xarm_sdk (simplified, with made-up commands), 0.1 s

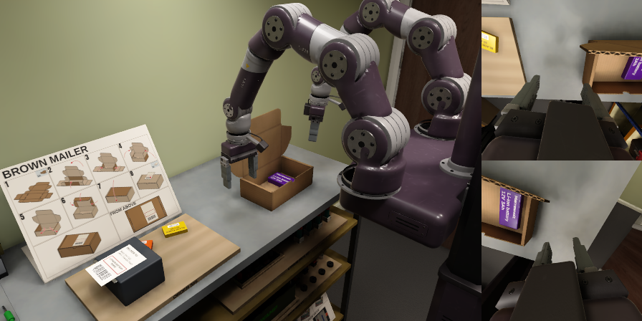R 480 -193 142, 7 4 -100, 54 -84 1, 44. L 455 200 132, 0 0 -100, -13 -99 0, 84. Base. Camera -253 846 682, 66 -60 -46, -69 -73 -3
right.set_servo_cartesian([480.3, -192.6, 141.8, 179.6, -4.8, 32.5])
right.set_gripper_position(397)
left.set_servo_cartesian([454.6, 200.1, 131.6, 179.8, 0.2, -7.2])
left.set_gripper_position(756)
base.move(0.0, 0.0, 0.0)

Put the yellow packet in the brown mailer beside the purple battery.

right.set_servo_cartesian([480.5, -192.6, 141.7, 179.6, -4.7, 32.5])
left.set_servo_cartesian([463.0, 256.1, 131.7, 179.7, 0.3, -11.2])
